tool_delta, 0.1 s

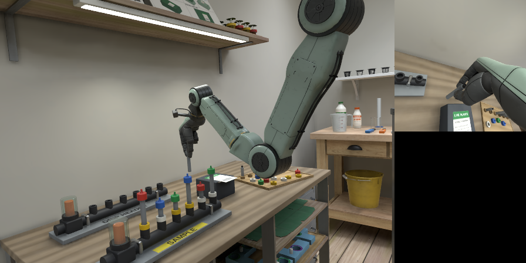R -48 195 1144, -1 100 5, -35 -5 94, 0, tips 20 43 148, 22 70 150, 8 54 76, -13 52 67. Base. Camera 378, -1 10 100, 100 6 0

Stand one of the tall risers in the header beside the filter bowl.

R551483498500500500500t502515495i502485495m500500500r500500500 B500500500
